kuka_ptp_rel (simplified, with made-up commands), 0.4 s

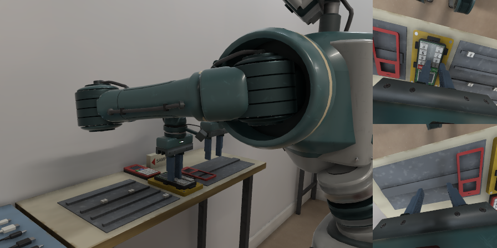R joints 84 49 -92 111 -96 85 -118, 424 -195 59, 0 0 -100, 0 100 0, 55. L joints 81 20 -92 100 80 -86 80, 412 20 40, 0 -1 -100, 1 100 -1, 21. Torso joints 343. Base. Camera -149 642 341, 63 -76 -17, -76 -65 2

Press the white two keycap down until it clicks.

R: PTP_REL {A1 0.02, A2 0.06, A3 0.00, A4 0.19, A5 -0.05, A6 0.01, A7 0.14}
L: PTP_REL {A1 0.80, A2 5.21, A3 1.23, A4 1.44, A5 1.03, A6 -0.75, A7 -3.97}
L: GRIP(21.1)
